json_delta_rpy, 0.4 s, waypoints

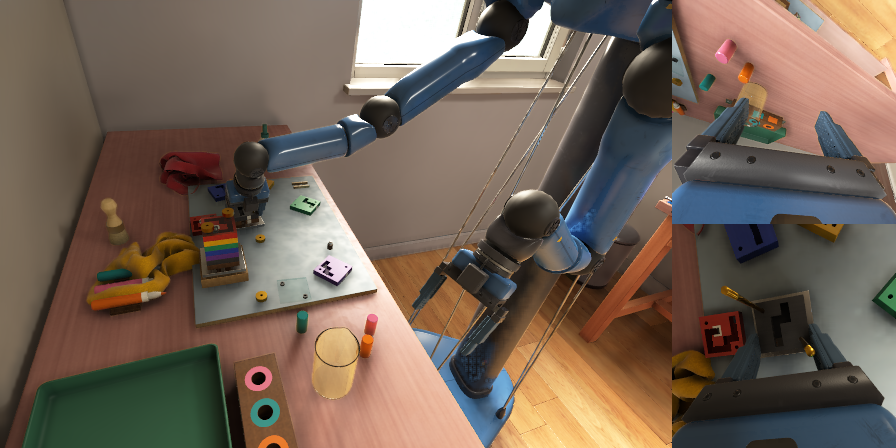R 703 -182 55, 9 -43 -90, -98 -19 -1, 67. L 398 314 146, 50 16 -85, -41 91 -7, 94. Base. Camera 715 651 626, -25 -77 -59, -97 24 9

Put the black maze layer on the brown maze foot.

{"right": {"position": {"x": -0.3, "y": 0.2, "z": -0.8}, "rotation": {"roll": 0.0, "pitch": 0.4, "yaw": 0.1}, "grip": 0.84}, "left": {"position": {"x": -0.3, "y": 0.0, "z": 0.4}, "rotation": {"roll": -0.1, "pitch": 0.0, "yaw": -0.2}}, "base": {"forward": 0.1, "left": -0.1, "turn_left": 0.0}}
